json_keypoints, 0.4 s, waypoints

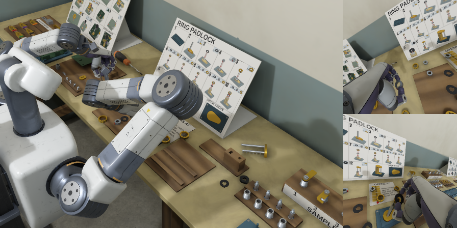R 424 -14 108, 37 12 -92, 75 -63 22, 14, tips 17 26 107, 18 66 108, 6 45 65, -10 43 58, -22 41 52. L 450 262 119, 3 -15 -99, -99 -17 0, 9, tips 18 -30 107, 18 -63 108, 6 -45 63, -10 -43 56, -22 -42 51. Base. Camera -173 -817 952, 51 57 -64, 76 -65 1
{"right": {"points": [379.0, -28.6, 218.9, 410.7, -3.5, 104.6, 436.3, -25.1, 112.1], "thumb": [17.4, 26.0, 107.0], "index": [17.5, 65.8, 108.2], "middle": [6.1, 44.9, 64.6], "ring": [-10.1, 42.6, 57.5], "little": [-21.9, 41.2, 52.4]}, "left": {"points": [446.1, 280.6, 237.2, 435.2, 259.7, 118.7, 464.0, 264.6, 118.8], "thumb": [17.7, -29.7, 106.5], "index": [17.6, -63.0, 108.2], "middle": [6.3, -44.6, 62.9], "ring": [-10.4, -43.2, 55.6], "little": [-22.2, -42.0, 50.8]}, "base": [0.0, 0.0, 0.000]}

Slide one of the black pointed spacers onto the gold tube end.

{"right": {"points": [378.6, -31.2, 206.3, 415.1, -11.3, 93.3, 430.0, -24.0, 97.6], "thumb": [17.0, 28.9, 105.4], "index": [18.4, 60.6, 106.3], "middle": [6.1, 44.9, 64.5], "ring": [-10.2, 42.8, 57.3], "little": [-21.6, 41.2, 52.4]}, "left": {"points": [446.4, 280.0, 237.3, 440.0, 259.7, 118.8, 459.7, 263.1, 118.8], "thumb": [17.6, -32.8, 105.0], "index": [18.3, -57.4, 105.6], "ring": [-10.6, -43.5, 55.3], "little": [-21.5, -41.2, 50.7]}, "base": [0.0, -0.2, 0.000]}
